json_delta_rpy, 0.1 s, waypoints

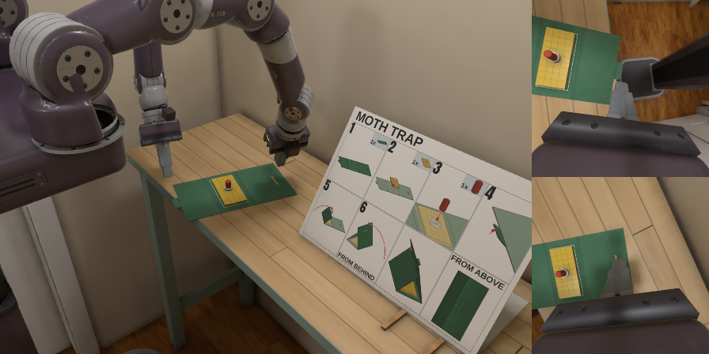R 553 -57 66, 14 42 -90, 96 -28 2, 0. L 308 74 61, -17 -49 -85, -96 29 3, 0. Base. Camera -108 -844 695, 51 66 -55, 78 -62 -1

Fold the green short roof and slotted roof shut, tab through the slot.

{"right": {"position": {"x": 29.4, "y": -10.9, "z": -11.0}, "rotation": {"roll": -3.5, "pitch": 0.1, "yaw": -0.4}}, "left": {"position": {"x": -0.2, "y": 0.2, "z": 0.0}}, "base": {"forward": -0.2, "left": -0.1, "turn_left": 0.0}}
